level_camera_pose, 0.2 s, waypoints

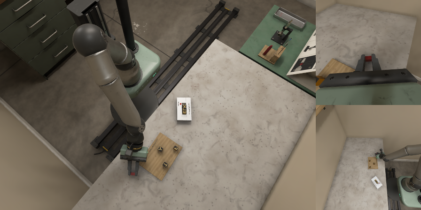R -111 900 15, -9 60 -79, -99 0 11, 19. Camera 1790, 0 94 35, 100 0 0
R472725254491560421401500511019

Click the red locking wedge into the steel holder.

R472724254491560421401500511000
